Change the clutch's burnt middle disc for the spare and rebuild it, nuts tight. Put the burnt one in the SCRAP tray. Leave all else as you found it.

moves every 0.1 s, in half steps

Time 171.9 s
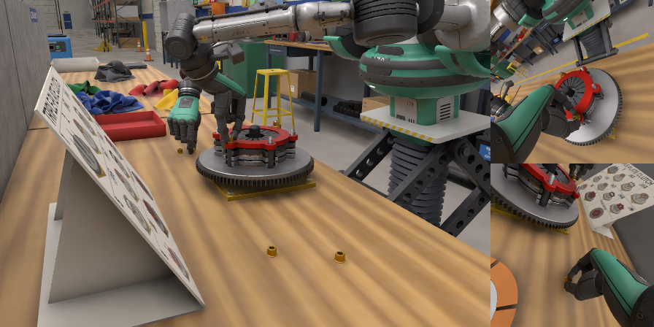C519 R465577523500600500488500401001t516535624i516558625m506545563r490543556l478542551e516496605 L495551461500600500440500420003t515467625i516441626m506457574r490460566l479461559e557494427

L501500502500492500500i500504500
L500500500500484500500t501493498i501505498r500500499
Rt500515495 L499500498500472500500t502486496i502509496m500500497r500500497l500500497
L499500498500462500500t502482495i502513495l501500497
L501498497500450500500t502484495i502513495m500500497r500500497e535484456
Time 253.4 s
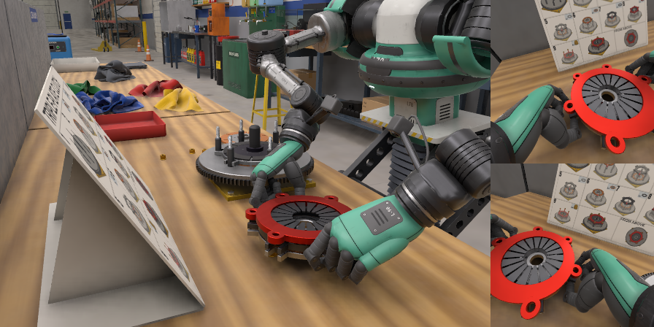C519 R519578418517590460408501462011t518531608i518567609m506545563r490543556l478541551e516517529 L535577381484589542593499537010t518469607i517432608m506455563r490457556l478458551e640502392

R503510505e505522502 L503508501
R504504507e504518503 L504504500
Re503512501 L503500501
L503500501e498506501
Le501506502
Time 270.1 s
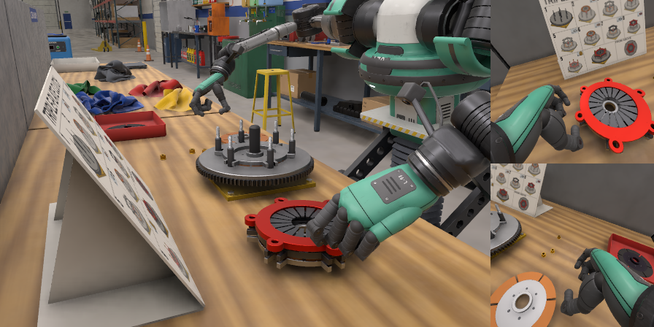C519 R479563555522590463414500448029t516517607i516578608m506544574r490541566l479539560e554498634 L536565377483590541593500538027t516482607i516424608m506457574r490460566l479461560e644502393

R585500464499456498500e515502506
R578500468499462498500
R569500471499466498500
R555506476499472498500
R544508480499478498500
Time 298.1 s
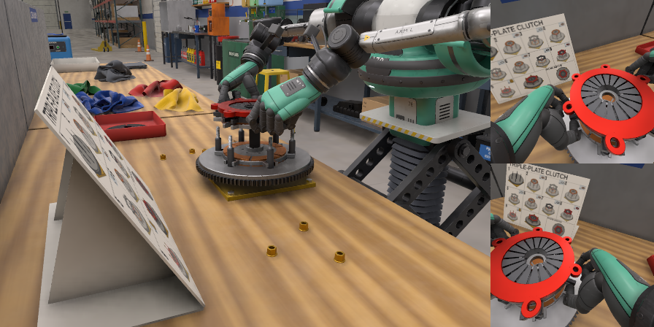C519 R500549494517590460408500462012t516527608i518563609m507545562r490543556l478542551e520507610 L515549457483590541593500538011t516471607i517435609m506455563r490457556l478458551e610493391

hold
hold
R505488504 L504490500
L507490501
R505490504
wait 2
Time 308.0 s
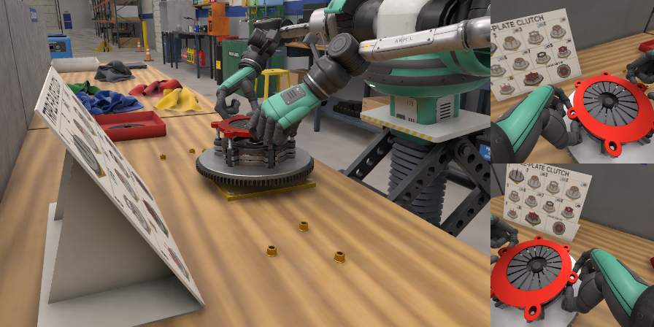C519 R499552494517590460408500461019t516520607i517565608m506544574r490540566l478539559e520508609 L515553456483590541592500539013t517474607i518436608m506456574r490460566l479461560e610495390

Rt501506499i501497499r500500499 Lt500496499
Rt501513497i501493496m500500497r500500497l501500498 Lt500496500
Rt500501500i500498500m500500501r500501500l501500500 Lt500497500
Rt500502500i500496501m500500501r500500501 Lt500497500
Rt500501501i500498502l500500501 Lt500497500
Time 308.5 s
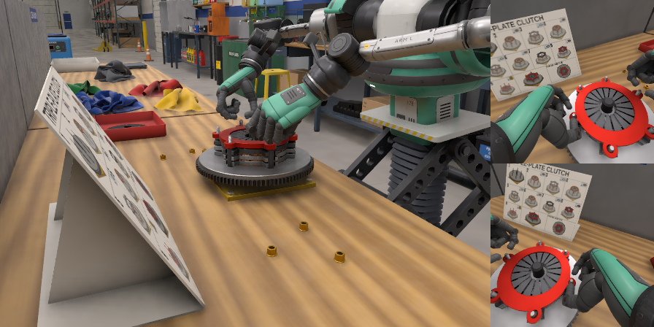C519 R499552494517590460408500461012t517526606i518561607m506543574r490540565l479539559e520508609 L515553456483590541592500539009t517469606i518434607m506456574r490460566l479461560e610495390

Ri501496501 Lt500497500
Rt501504500i501495500
Rt500505500i500495500
Ri500495500 Lt500499500
Rt500505500i500496500 Lt500499500
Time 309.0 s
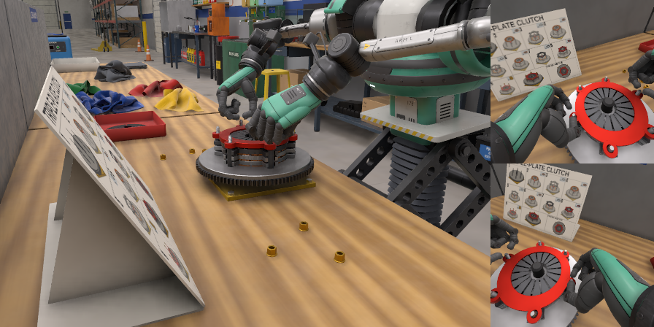C519 R499552494517590460408500461001t517533606i519554608m506543574r490540566l479539559e520508609 L515553456483590541592500539006t517466606i518434607m506456574r490460566l479461560e610495390

Rt500504500 Lt500499500
Rt500504500 Lt500499500
Rt500504500 Lt500499500
Rt501502499i501497498 Lt500502499i500501500
Rt501502498i501496497m500500498r500500499l500500499 Lt501497497i501506498m500500498r500500498l500499498
Rt501503498i501495497r500501498l500500498 Lt500499500i500504500m500500501r500500501l500499500
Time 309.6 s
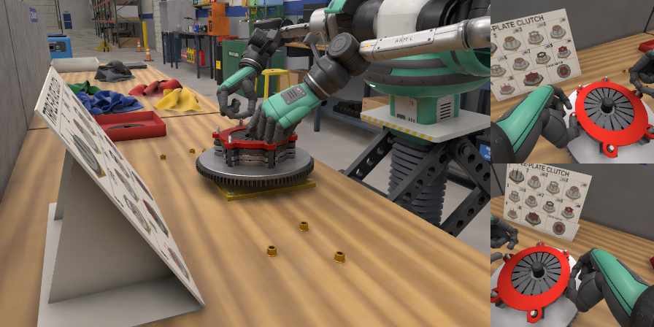C519 R499552494517590460408500461000t518537606i520550607m506543574r490540566l479539559e520508609 L515553456483590541592500539005t517465605i518435607m507456573r490460565l479461559e610495390

Rt500504498m500500497r500500497 Lt500498501i500504501r500500501
Rt500501500i500499500m500500497r500500497l501500497 Li500503502l500500501
Rt500501500m500500497r500500497 Li501504501
Rr500501498l500501498 Lt500499500i501505500
Rt500502499m500500498 Lt500499500i500506500
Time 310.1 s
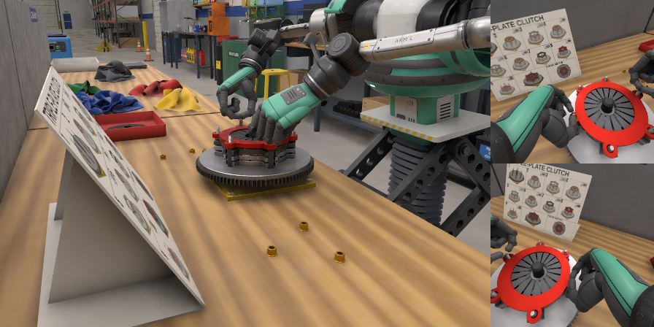C519 R499552494517590460408500461000t518537606i520549607m506543569r490540561l479539556e520508609 L515553456483590541592500539000t517463606i519442608m507457575r490460566l479460560e610495390

Rr500501499 Lt500498500i500505500
Lt500498500i500505500
Lt500498500i500501499
Lt500497498i501505497m500500499r500500499
Lt501491494i502511493m500500497r500500497l500500498
Lt502485490i503516489
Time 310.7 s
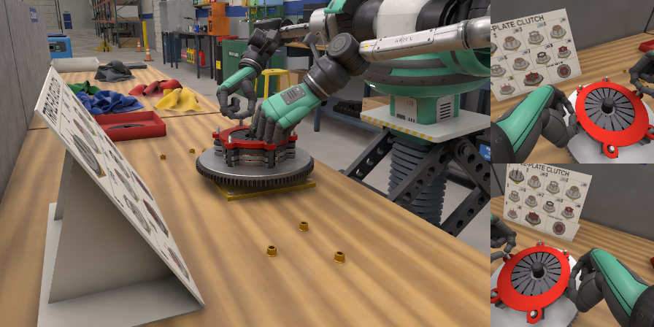C519 R499552494517590460408500461000t517538606i520549607m506544568r490541561l478540555e520508609 L515553456483590541592500539000t517462607i520445609m507456573r490460565l478460559e610495390

Lt503484489i503517488m500500497r500500497l501500497
Lt502484490i500516489m500500497r500500497
Li502517488m500500497l501499498
Lt504483489i504518488m500500497r500500497l501499498
Li504518487m500500497l500500498
Lm500500497r500499497l500500498
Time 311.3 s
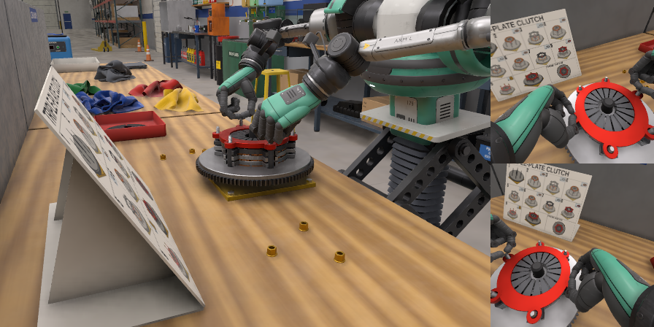C519 R499552494517590460408500461000t517538606i520549607m506544568r490541561l478540555e520508609 L514553456483590541592500539000t517462607i519445609m507456567r490460560l479460554e610495390

hold
Lm500500497r500499497l500499498
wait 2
R497486504t500501500i500501500 L503486496t502490494i502510494
R496472509t500493501i499510501m500500502r500500502l500500501 L505474493t500499500i500501500m500500501r500500501l500500501
R499468510t498485502i497521501r499500503l501499503 L507468492t499506502i499493502m500500503r500500502
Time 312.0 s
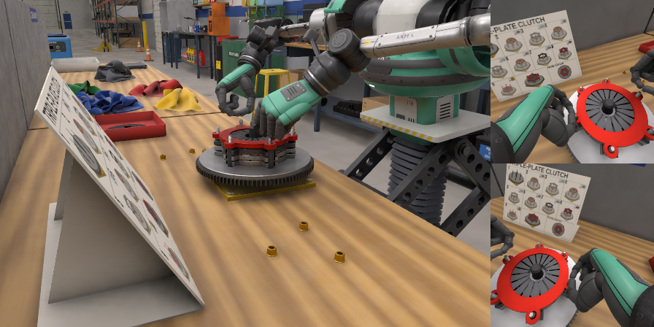C519 R498550495517590460408500461000t517537606i519552607m506543568r490541561l478540555e520507610 L515551455483590541592500539000t517459605i520448608m507456564r490459557l478459552e611494390

R499474507t499482501i497523500m500500502r499501503 L503474494t500511502i499489501m500500506r500501504l500500503
R499486503m500500502r500500502l501499503 L500484496t500514501i498486499m500500506r500502504l500500503
R498496501m500500504r500500502l500500502 Lt500517500i498484499m500500506r500501506l501502505
Rm500500504 Lt499512499i498486499m499500504
Rt500499499i500501500r500499501 Lt499508500m499500503r500499503
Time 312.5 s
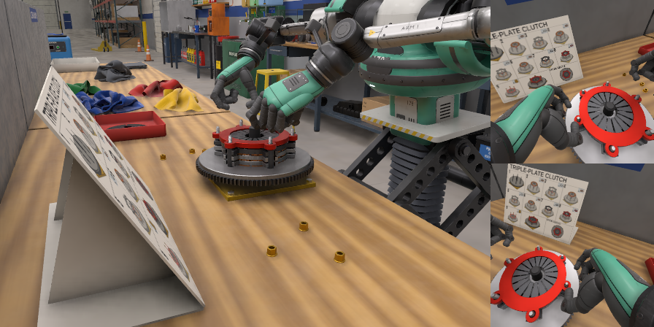C519 R498546496517590460408500461026t516519607i516575607m506543573r490541565l479539559e521506611 L515547454483590541592500539021t517478607i517428608m507457572r490461564l479461558e613494390

Rr500499501 Ll500500502
Lm500500501r500500501
Lt501503504i499497506l500500501
Lt501510512i498488514
Lt501520516i498477516
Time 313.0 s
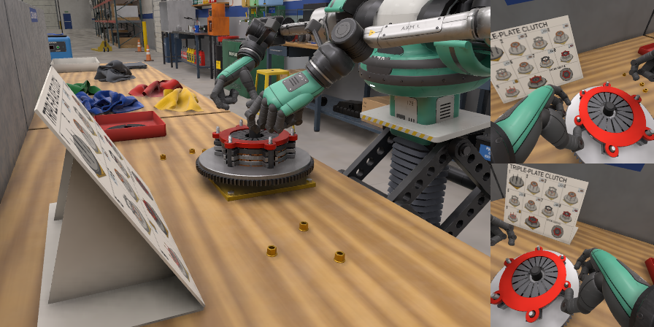C519 R498546496517590460408500461026t516519606i516575607m506543574r490540566l479539560e521506611 L515547454483590541592500539036t517487615i515416618m506457574r490460566l479461560e613494390

Lt499526512i500475509
Lt499521504i501485502
Lt499510500i501494499
Lt499504499
hold
hold
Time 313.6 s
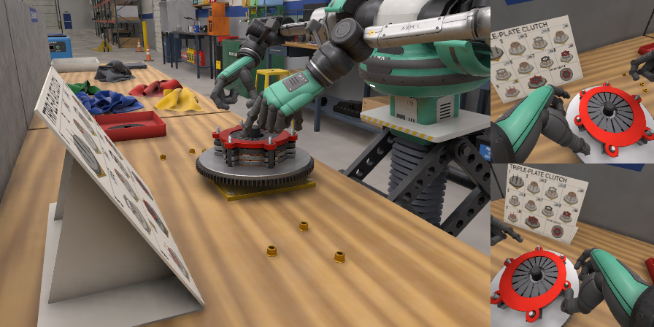C519 R498546496517590460408500461026t516519606i516575607m506543574r490540566l479539560e521506611 L515547454483590541592500539072t515512623i515394623m506457574r490460566l479461560e613494390

hold
Rt500499503i499502504
Rt502493511i498510513
Rt501483516i498521516
Rt498474514i500523512
Rt498477506i501518503
Ri501509499
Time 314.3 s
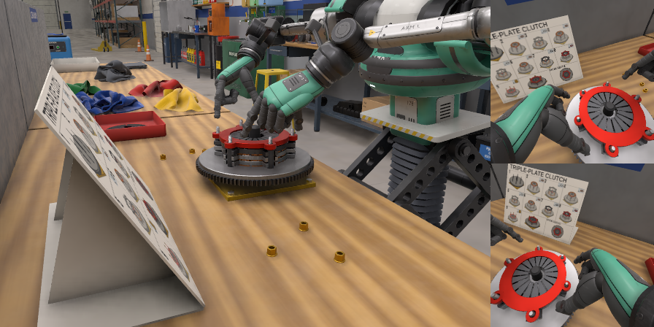C519 R498546496517590460408500461065t516493624i515603625m506543574r490540566l479539560e521506611 L515547454483590541592500539072t515512623i515394623m506457574r490460566l479461560e613494390

Rt499494499
hold
hold
Ri500503499
R496490502500498500500t500511502i500494501 L501490497t500490501i500512502
R490474503503494501500t500517502i500488501 L500476491498504501500t500484501i500518502
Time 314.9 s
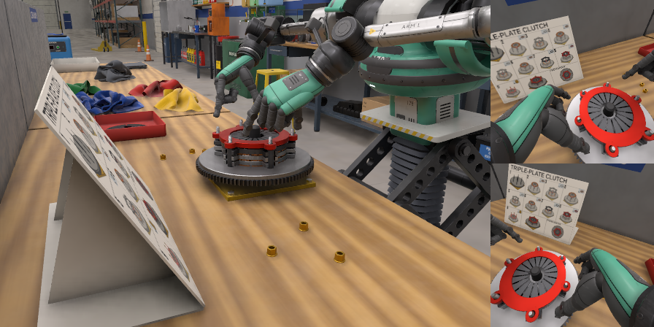C519 R498545496518590460409500460064t515493624i515599626m506543574r490540566l479539560e521506611 L515546454483590541592500539063t515507624i515401625m506457574r490460566l479461560e613493390

R468470508507482505500t500516501i500489500 L498470471493514499500t500485501i500517501
R440480515514464508500t500511500i500494499 L495478441486528496500t500487500i500512500
R416488521517450511500t500510500i500494499e494494497 L490486416482540496500t500487500i500512500e531492499
R402494525518442515500t500513500i500489500e482490476 L490494403480548497500t500486500i500513500
R396498528518438520500t500512500i500489500 L491496397479552500500t500488500i500512500
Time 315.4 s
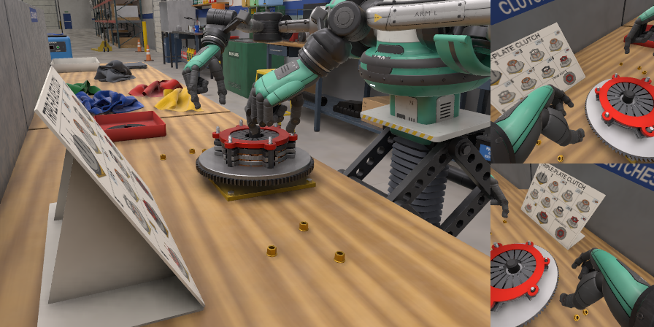C519 R478541501520596481431500427035t515514625i515583626m506543574r490540566l479539560e519503608 L514542435498595531600500508029t515485624i515424625m506457574r490460566l479461560e619492390

R398500527517436523500t500510500i500488500 L495498395478554501500t500490500i500512500
R399500528514438525500t500508500i500488500 L495500395474554503500t500492500i500505500
R400500530510438526500t500508500i500488500 L496500397475554505500t500492500i500505500
R411514529509444525500t500501499i500496499 L496500397477554508500t500498499i500505499
R430540523505456522500t501512497i501487497m500500498r500500498l500500498 L498502396478552510500t501490497i502515496m500500498r500499498l500500498
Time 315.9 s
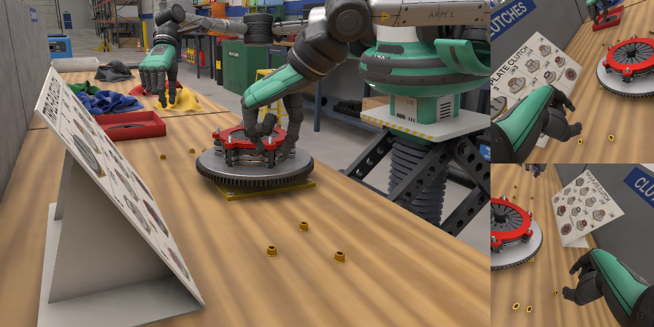C519 R453544509505600499479500402017t515524624i515568625m506543574r490540566l479539560e511504595 L514542406504599510591500459014t515474624i515434625m506457574r490460566l479461560e617494390

R456562515503472514500t500503500i500497500m499500500r500500501l501500500 L498518410480546509500t500498500i500502500m500500501r500499500l501500500
R480570509t501507499i501493499m500500499r500500499 L500542434484536509500t501491498i501507498m500500499r500500499l500500499e482508501
R496566505t501515495i502485495m500500498r500500498l500500498e500518500 L500562459489522506500t499504502i498494502m500500501r500500502l500500501e485510502
R501560502501500502500t500501500i500499500m500500501r500500501l500500501 L501568481t500499500i500501500r500500501
R500542500t500507499i500494499m500500499r500500499l500500499 L503564496498502501500t499504502i499494502
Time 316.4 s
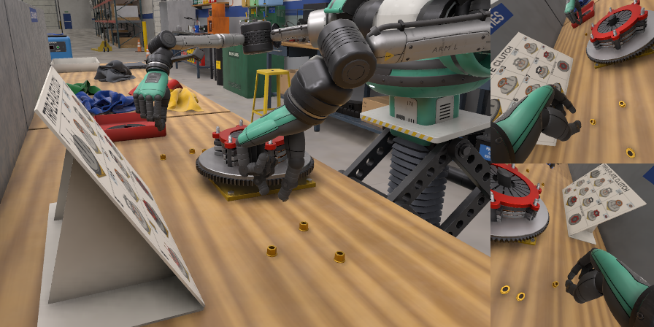C519 R448560511500600501488501401000t516536622i516556623m506543573r490540565l479539559e510510591 L513555393500600500580500440008t516470624i516438625m506457574r490460566l479461559e613497390

R501536502t499490504i498512504m500500502r500500502l500500502 L503556501
R501522502 L500544500
R500510500 L500534500
Rt500497500 L501522502
Ri500501500
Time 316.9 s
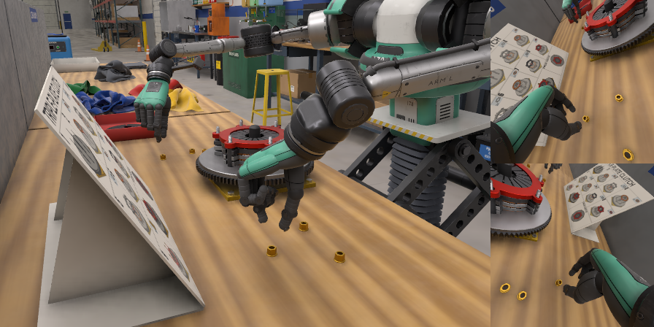C519 R448565511500600501487501401011t515529625i515565626m506543574r490540566l478539560e510512591 L513565394500600500580500440011t515472625i515435626m506457574r490460566l479461560e612500390

hold
hold
hold
R500522500 L500506500500490500500
R499544498500502500500 L501512502500480500500
R499550498 L501516502500474500500
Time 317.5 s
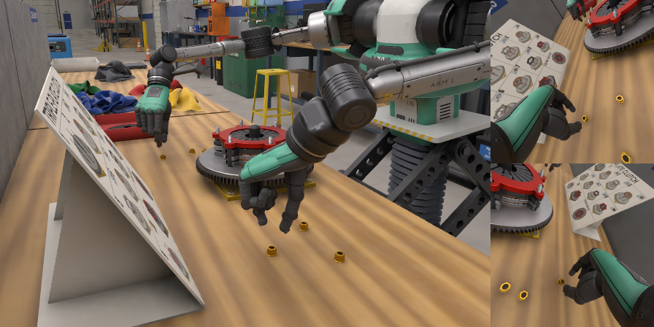C519 R448569510500600501487501401011t515529624i515565626m506543574r490540566l478539560e510514590 L513566394500600500584500446011t515472625i515435626m506457574r490460566l479461560e613500390

R497542499 L501516502500472500500
R500532500498502501500 L501520502500474500500
R502522499 L501522502500476500500e509494500
R500510500 L501528502500480500500
L501532502500486500500
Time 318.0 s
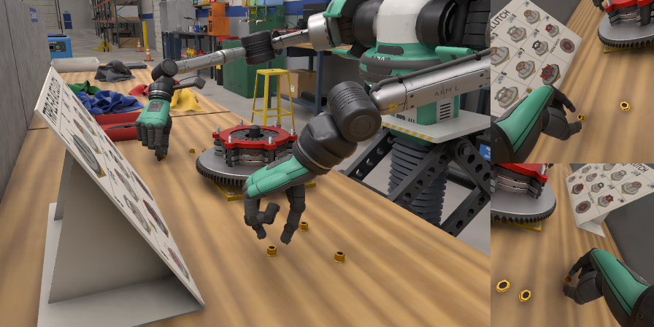C519 R448577510500600500486500401011t515529624i515565626m506543574r490540566l478539560e511518589 L513572394500600500594500466011t515472625i515435626m506457574r490460566l479461560e615500390

L501532502
L500522500
L500512500
hold
hold
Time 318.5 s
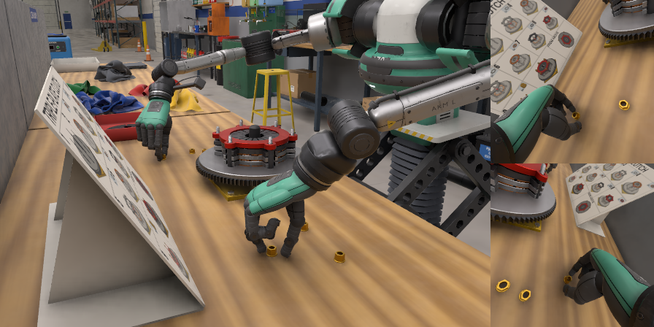C519 R448577510500600500486500401011t515529624i515565625m506543574r490540566l478539560e511518589 L513577394501600500595500469011t515472624i515435626m506457574r490460566l479461560e615501390

Ri499501500 Lt500500499
hold
Rt500505500i500495500 Lt500493500i500506500
Lt500495500
Ri501494500 Li501507500
Rt500504500i501494500 Lt500495500i501507500
Rt500504500i501494500 Li501507500
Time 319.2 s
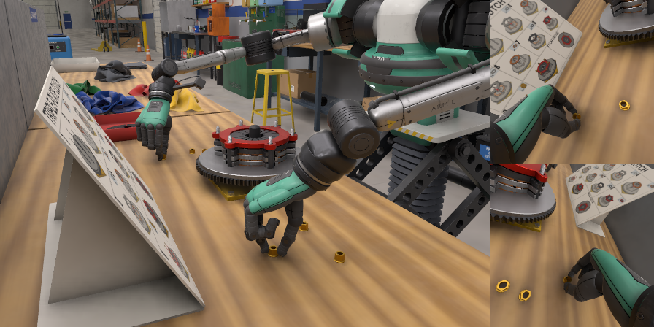C519 R448577510500600500486500401003t515534624i516560626m506543574r490540566l478539560e511518589 L513577394500600500595500469003t515466625i516441627m506457574r490460566l479461560e615501390

Rt499500500i500498499 Lt500499500i500504499
Rt500505498i501493497m500500499r500500499l501500499 L502502499t500494498i501509497m500500499r500500499l500500499
Rt501510496i502488495m500500497r500500497l501500497 Lt501488495i502513494m500500497r500500497l501500497
Rt502515495i503486495 Lt502485494i503515494
Rm500500497r500500497l501500497 Lm500500497r500500497
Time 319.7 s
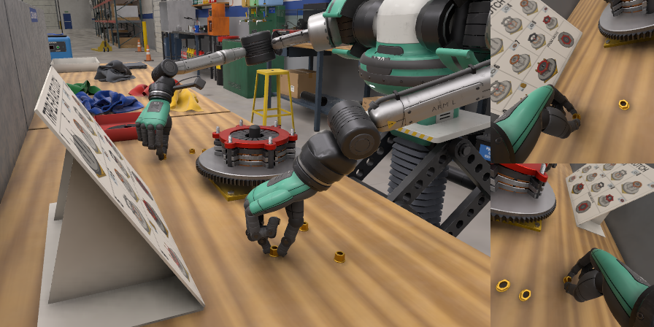C519 R448577510500600500486500401001t515534624i517557625m506544572r490540564l479539557e511518589 L514577394500600500595500469001t515466624i516443626m506457571r491460563l479461557e615501390

Rm500500497r500500497l501500497 Lt502484495i503515495m500500497r500500497l501500498
Ri501487495m500500497 Lm500500497l500500498
Rm500500497r500500497l500500498 Lm500500497r500500497l500500498
Rm500500497r500500497l500500498 Lt502485496i501516494m500500497r499500497l500500498
hold
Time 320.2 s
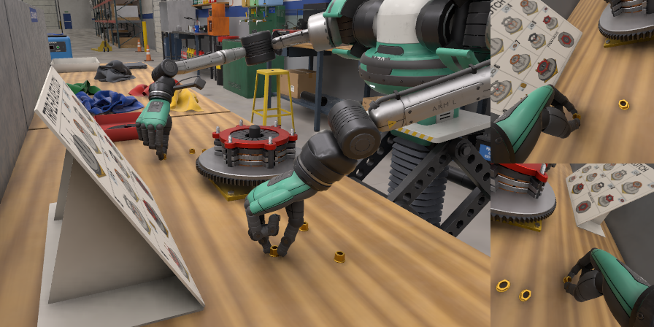C519 R448577510500600500486500401001t515535624i516557625m506544567r490540559l479539554e511518589 L514577394500600500595500469001t515466624i516443626m506456567r490460559l479461554e615501390

Rm500500497r500501497l500501498 Lm500500497r500499497l500499498
hold
Rm500500497
Lm500499498r499499499l500499499
Rm500501498r499501499l500501499
hold
Lr500498499l500499499
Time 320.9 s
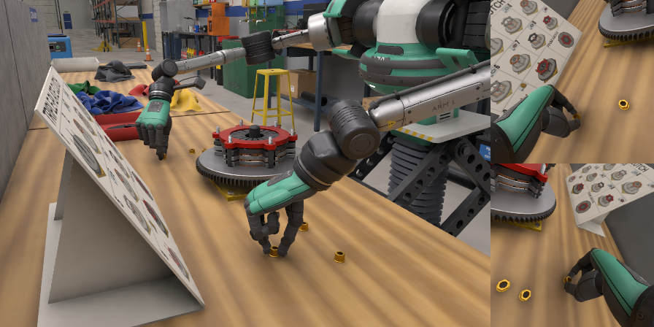C519 R448577510500600500486500401002t515535624i516557625m507545563r490541556l478541551e511518589 L514577394500600500595500469002t515466625i516444626m506455563r490458556l478459552e615501390

R500496500t502514496r500502499l500501499 L500496500
R500488500 L500490500
R500482500 L500482500
R500480500 L500478500
R500478500 L500480500
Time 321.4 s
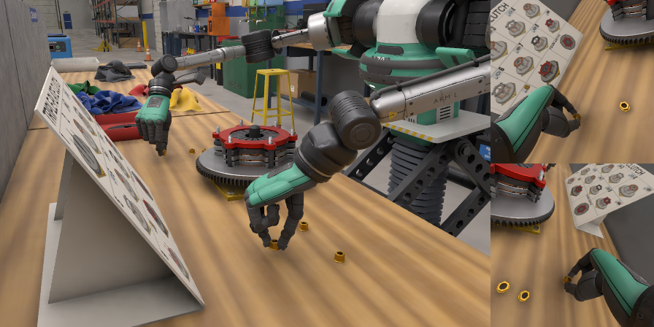C519 R448574510500600500486500401002t515535624i516557625m507545563r490543556l478542550e511517589 L514574394501600500595500469002t515466625i516443626m506455563r490457556l478458551e616501390

R500478500e496484502 L500480500
R500484500 L500484500
hold
hold
hold
R500470500 L500472500
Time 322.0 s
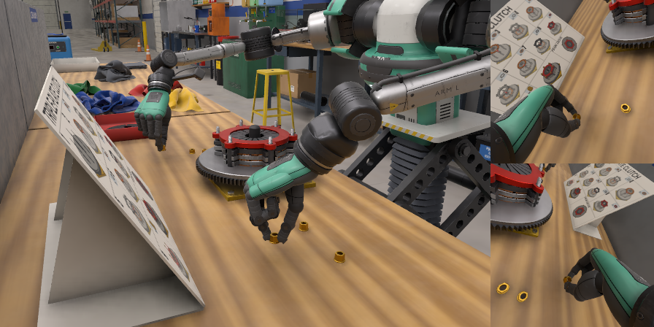C519 R448571510500600500486500401002t515535624i516557625m507545563r490543556l478542550e510514590 L514571394501600500595500469002t515466625i516443626m506455563r490457556l478458551e616500390

R500438500 L500442500
R501410502 L501416502
R503398501500498500500 L499402503501498502500e516474500
R506392503500494500500 L500398509500490500500e514472501
R510404510502488499500 L500406521502480499500e512476500
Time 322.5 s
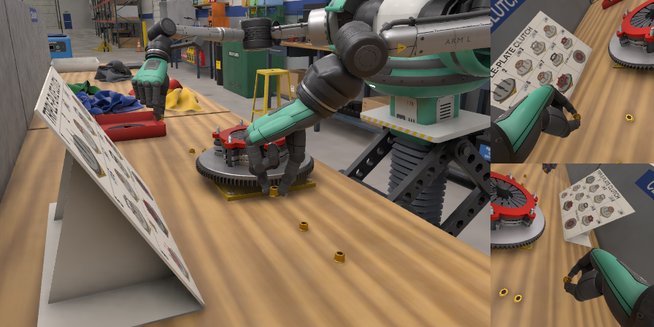C519 R448548510500600500488500401002t515535624i516557625m507545563r490543556l478542550e510507591 L514550395500600500596500472002t515466625i516443626m506455563r490457556l478458551e620495390

R518440520500478500500 L501438543501460497500
R525478525499472498500 L502476561501440497500
R527496528499468498500 L502494570501428497500
R530500529500466500500 L501498572502424499500
R531500531500466500500t503514495i502488496 L501500572500422500500t503484495i502515495
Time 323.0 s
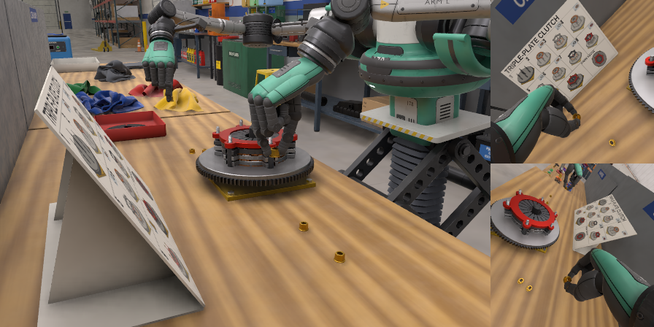C519 R455541517499600500513500401002t515535624i516557625m507545563r490543556l478542550e511505595 L514542409501600501597499525002t515466625i516443626m506455563r490457556l478458551e620491390

R531500531502464499500e506496511 L501500577500416500500e420462512
R532500533502462499500e506494511 L501500580499412498500e394454524
R533498534499462498500 L500498582499410498500e374456540
R534500536499462498500 L500502582500410496500e370464551
R534500534500462500500 L502500581500410496500
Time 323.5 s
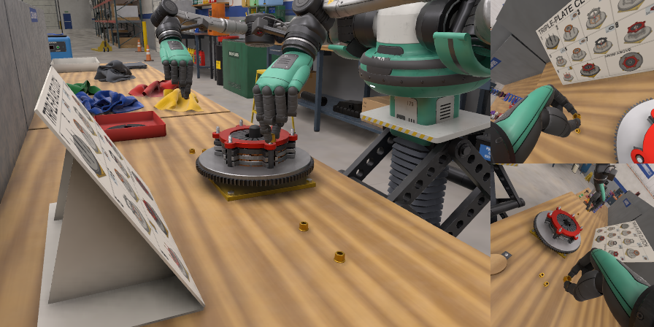C519 R463541526500600499545500411001t517536624i516558626m507545563r490543556l478542550e513505598 L514541430499600500550500587001t516465625i516443626m506455563r490457556l478458551e593481397

R534500534502462499500 L502500581500412496500e379478578
R536500533502462499500t500512496i502486495 L502502579501416497500e400460587
R534498534500462500500 L503500571501422497500e422442595
R532498533499462498500 L503498563499430498500e440442595
R530500529501466497500 L500502555501440497500e455456584
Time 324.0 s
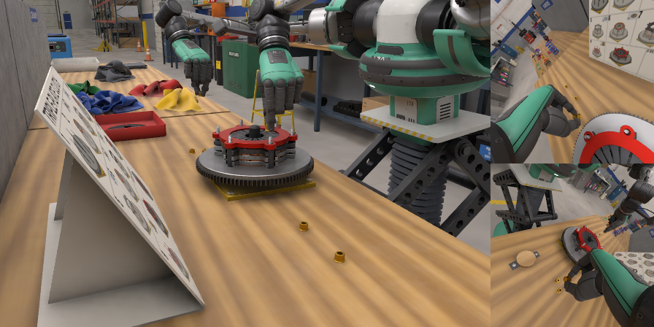C519 R472541535499600499573500432001t516536624i516558626m507545563r490543556l478542550e514505601 L515542450499600499480501598001t516465625i516443626m506455563r490457556l478458551e569470420

R528498526502470499500 L500510546502450499500e469470568
R524500523502474499500 L502520533502464499500e475492546
R520498519500478500500 L501522518502480499500
R517498514500482500500 L499520507
R513500511502486499500 L500512500
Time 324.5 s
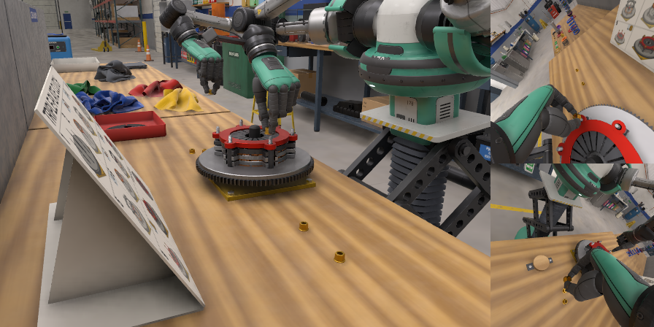C519 R478541541500600499587500451001t516536624i516558626m507545563r490543556l478542550e516505604 L515546457500600500453500589001t516465625i516443626m506455563r490457556l478458551e563468430

R509500509502490499500
hold
hold
hold
L503500501
L505502502t501485495i503516494
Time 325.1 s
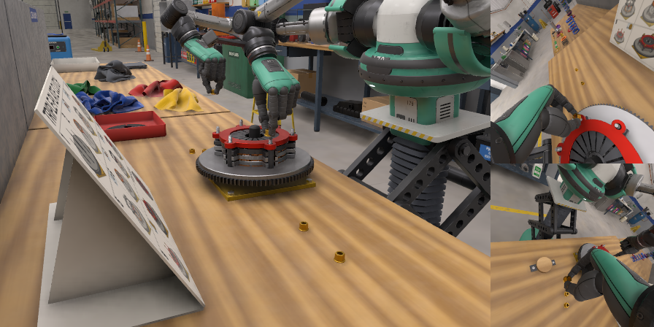C519 R479541542500600500589500455001t516536624i516558626m507545563r490543556l478542550e516505604 L515547457500600500454500589001t516465625i516443626m506455563r490457556l478458551e563468430

L506502503500502500500
L504504503500510500500
L500506500500516500500
L500508500500518500500
L500508500500518500500
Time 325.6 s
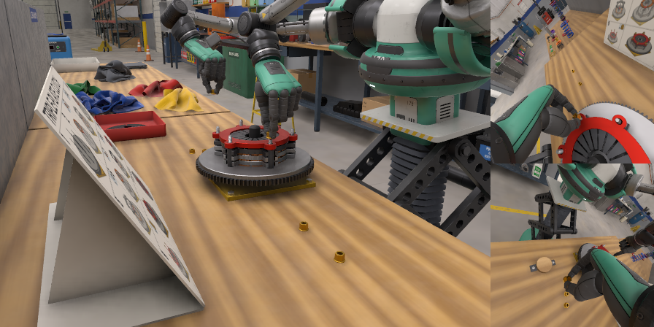C519 R479541542500600500589500455001t516536624i516558626m507545563r490543556l478542550e516505604 L515548457500600500463500593001t515465625i516443626m506455563r490457556l478458551e563468429

L500508500500518500500
L500508500500520500500
L500508500500520500500
Rt499512496 L500506500500516500500
hold
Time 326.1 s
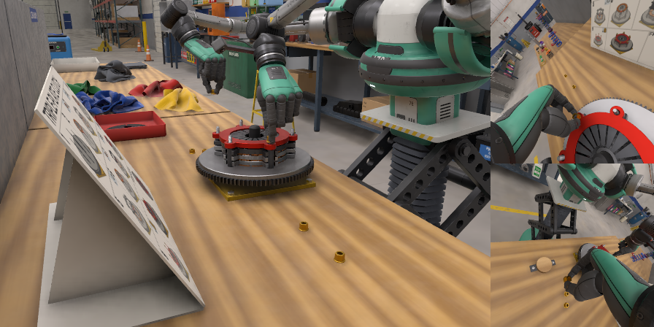C519 R479541542500600500589500455001t516536624i516558626m507545563r490543556l478542550e516505604 L515550457500600500479500598001t515465625i516443626m506455563r490457556l478458551e564468428

L500500500500496500500
hold
L500500500500496500500
hold
hold
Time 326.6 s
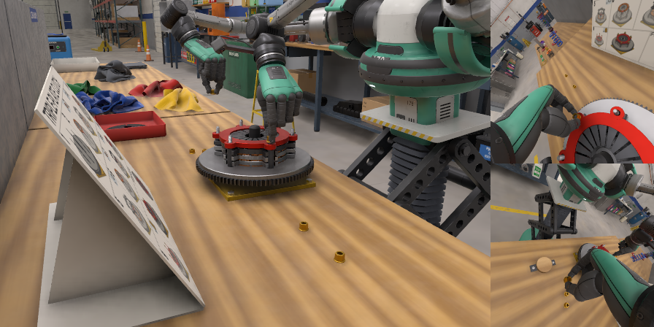C519 R479541542500600500589500454001t514536624i516558626m507545563r490543556l478542550e516505604 L515550457500600500477500597001t515466625i516443626m506455563r490457556l478458551e564468428

hold
L500500500501506502500
L500502500501518502500
L500502500500534500500
Rt502512496 L500502500500552500500
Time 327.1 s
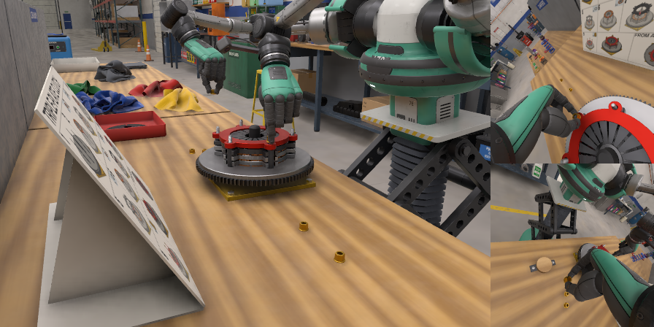C519 R479541542500600500589500454001t514536624i516558626m507545563r490543556l478542550e516505604 L515550457500600500494500600001t515465625i516443626m506455563r490457556l478458551e565467427

L499502498502576499500e534482467
L501502497502598499500
L503502496501606502500e563488440
L503502496501606502500
L503502496501602502500e577506432
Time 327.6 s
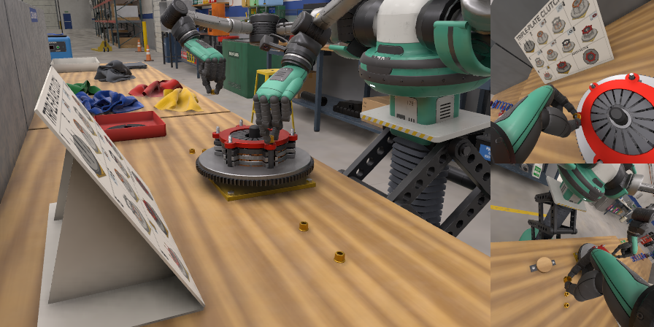C519 R479541542500600500589500454001t515536624i516558626m507545563r490543556l478542550e516505604 L515550456500600500574500567002t516466625i516443626m506455563r490457556l478458551e579464414

L503502496501600502500e581534423
L504500498501594502500e578554425
L503500496501588502500e571558438
L503500496501582502500
L503500496501576502500e548546467
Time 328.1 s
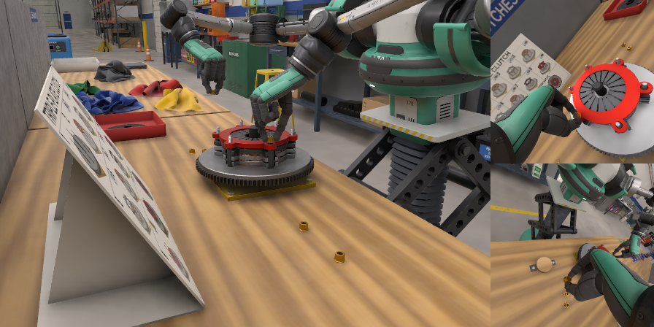C519 R479541542500600500589500454001t515536624i516558626m507545563r490543556l478542550e516505604 L515550456500600499600500493001t518464624i516442627m506455563r490457556l478458551e597474398

L501500497503572501500
L501500497503570501500
L500500496501570502500t498487495
L501500497501572502500
L501500497500576500500
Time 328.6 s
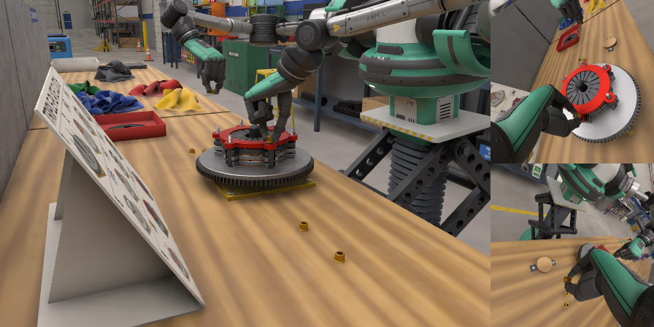C519 R479541542500600500589500454001t515536624i516558626m507545563r490543556l478542550e516505604 L515550456500600500574500433000t517464624i516441627m506455563r490457556l478458551e601482394

L500500496500580500500
L501500497500586500500
L502500499500592500500e442526518
L500502500499598498500
L500502500499602498500
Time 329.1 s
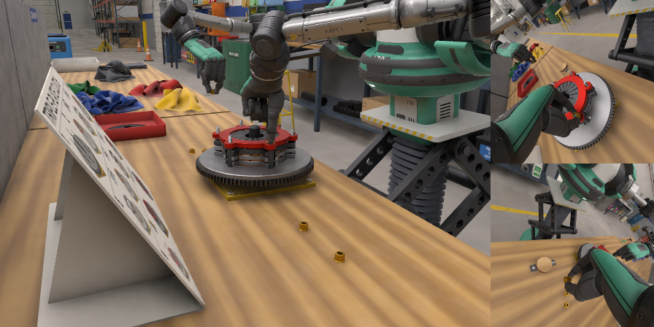C519 R479541542500600500589500454001t515536624i516558626m507545563r490543556l478542550e516505604 L515550457499600499500499400000t516463624i516441627m506455563r490457556l478458551e589491397

L501502502501606497500e415514549
L501500502499608498500
L502500504499610498500e419502565
L502500504499610498500t499488496i503519493e427488570
L502500504497610499500
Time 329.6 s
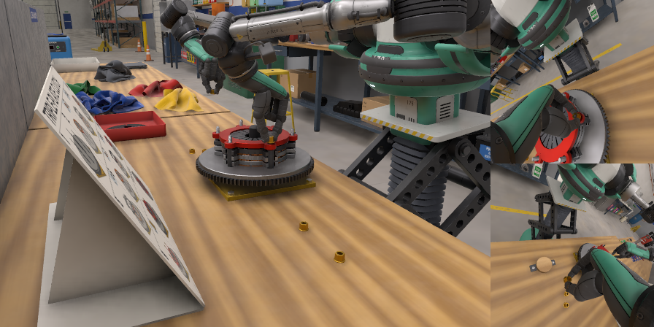C519 R479541542500600500589500455001t515536624i516558626m507545563r490543556l478542550e516505604 L515550458499600501416500445001t515465624i516442626m506455563r490457556l478458551e568492412

L501500502497610499500e448490563
L501500502497610499500e461484554
L502500499497604499500e474468544
Rt503512496 L502500499497566499500
L500500500499524498500t500486495
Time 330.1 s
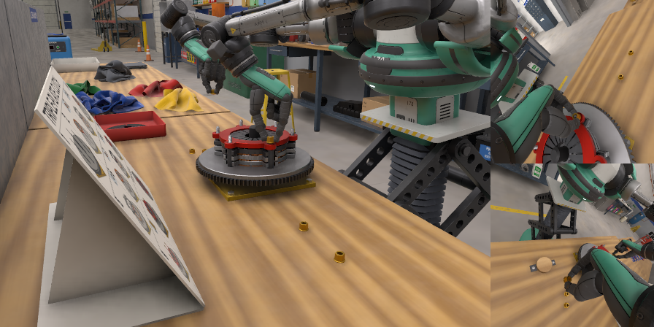C519 R479541542500600500589500455002t516536624i516558626m507545563r490543556l478542550e516505604 L515550458500600500402500521001t515465624i516443626m506455563r490457556l478458551e560487423

hold
hold
Lt500489497i502513496
L498500501498498501500t500496499i501504499
L498500501500488500500t500501500i500499500
